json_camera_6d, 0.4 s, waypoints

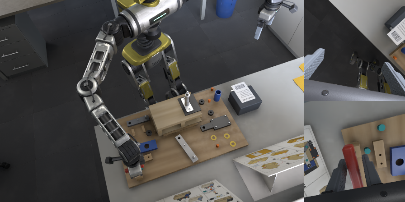R -71 287 974, 3 55 83, -30 -79 54, 30. L 527 -341 1101, 11 54 84, -66 67 -34, 110. Base. Camera 1109, -10 -53 -84
{"right": {"position": [-0.071, 0.287, 0.974], "rotation": [-0.953, 0.268, -0.143, -0.302, -0.788, 0.537], "gripper": 0.030}, "left": {"position": [0.527, -0.341, 1.101], "rotation": [0.745, 0.515, -0.424, -0.659, 0.669, -0.344], "gripper": 0.110}, "base": [0.000, 0.000, 0.000]}

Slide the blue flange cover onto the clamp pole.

{"right": {"position": [-0.071, 0.282, 0.966], "rotation": [-0.953, 0.269, -0.143, -0.302, -0.788, 0.536], "gripper": 0.030}, "left": {"position": [0.527, -0.341, 1.101], "rotation": [0.745, 0.515, -0.424, -0.659, 0.669, -0.344], "gripper": 0.110}, "base": [0.000, 0.000, 0.000]}
